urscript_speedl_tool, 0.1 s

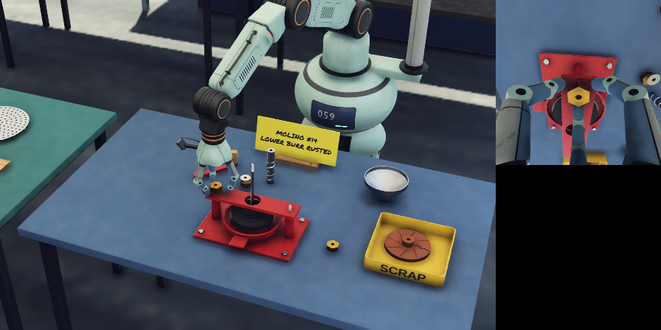R -87 1146 1556, 0 100 1, 74 -1 67, 43, tips 0 -29 147, 25 15 146, -26 15 146. Base. Camera 2047, 0 57 82, 100 0 0

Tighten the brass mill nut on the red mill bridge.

speedl(in_tool([0.000, 0.000, 0.000, 0.00, 0.00, 0.20]), a=5)
rq_move(215)
set_thumb([0.000, 0.061, 0.000])
set_index([-0.051, -0.030, 0.000])
set_middle([0.050, -0.031, 0.000])
set_base([0.000, 0.000, 0.00])
